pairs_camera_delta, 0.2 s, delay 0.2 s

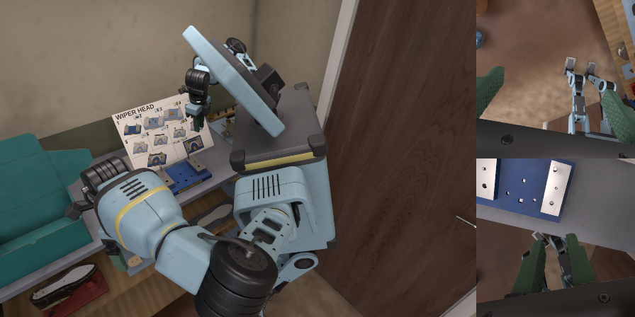R -158 -129 1146, -7 73 68, 40 -60 69, 25. L -252 198 665, -3 77 64, 4 -64 77, 110. Base. Camera 1770, 3 -77 -64

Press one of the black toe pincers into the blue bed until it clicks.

R: position x=+17 y=-56 z=+84 rotation rx=+0.9 ry=+3.8 rz=+4.2 | L: position x=+0 y=+0 z=+0 rotation rx=-0.1 ry=+0.0 rz=+0.0 | base forward=+0 left=+0 turn_left=+0.0
